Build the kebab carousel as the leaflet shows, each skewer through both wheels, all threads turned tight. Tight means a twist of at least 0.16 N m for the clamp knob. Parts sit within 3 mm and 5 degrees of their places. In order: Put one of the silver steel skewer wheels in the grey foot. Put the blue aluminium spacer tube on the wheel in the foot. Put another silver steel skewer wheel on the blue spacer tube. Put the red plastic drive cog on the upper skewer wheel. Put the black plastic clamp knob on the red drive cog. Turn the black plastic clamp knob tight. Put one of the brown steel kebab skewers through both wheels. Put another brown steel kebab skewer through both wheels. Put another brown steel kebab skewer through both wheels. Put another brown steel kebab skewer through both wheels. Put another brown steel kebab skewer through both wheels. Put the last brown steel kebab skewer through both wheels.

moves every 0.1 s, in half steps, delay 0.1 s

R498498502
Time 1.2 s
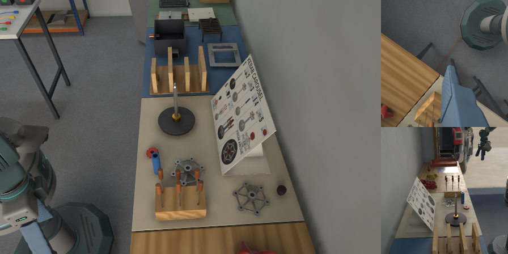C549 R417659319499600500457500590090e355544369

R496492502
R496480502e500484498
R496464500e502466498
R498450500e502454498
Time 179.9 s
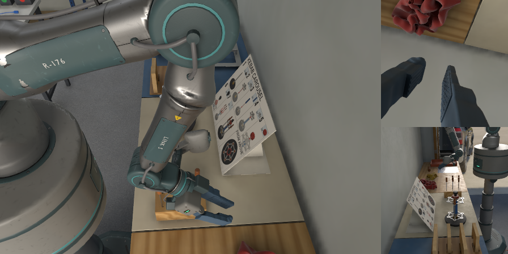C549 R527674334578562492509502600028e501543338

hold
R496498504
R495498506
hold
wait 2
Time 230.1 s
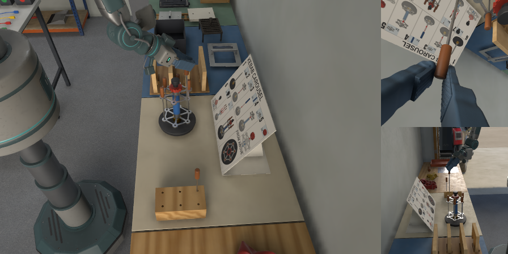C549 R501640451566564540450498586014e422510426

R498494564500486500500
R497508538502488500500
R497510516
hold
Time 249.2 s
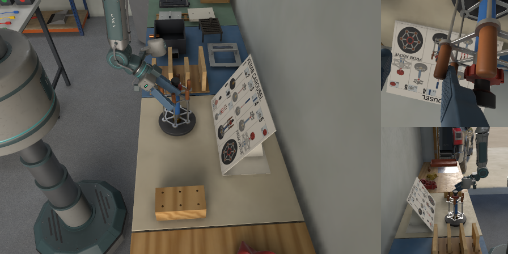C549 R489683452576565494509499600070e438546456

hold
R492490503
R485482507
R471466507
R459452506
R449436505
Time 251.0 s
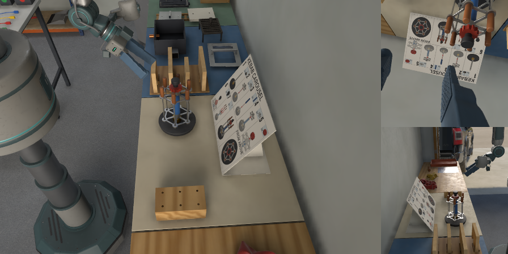C549 R468648454576565494509499600070e416511457

hold
R496498498
hold
hold
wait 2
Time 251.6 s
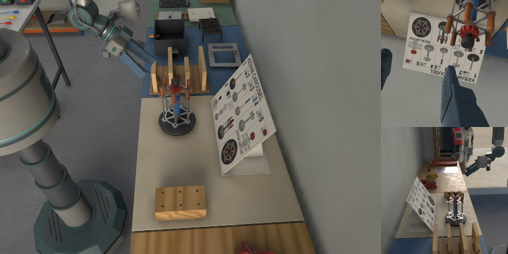C549 R468648454576565494509499600070e416511457

hold
hold
hold
hold
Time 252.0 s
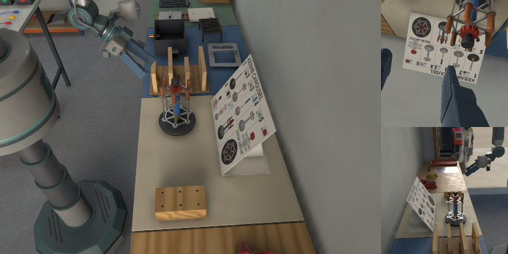C549 R468648454576565494509499600070e416511457

done
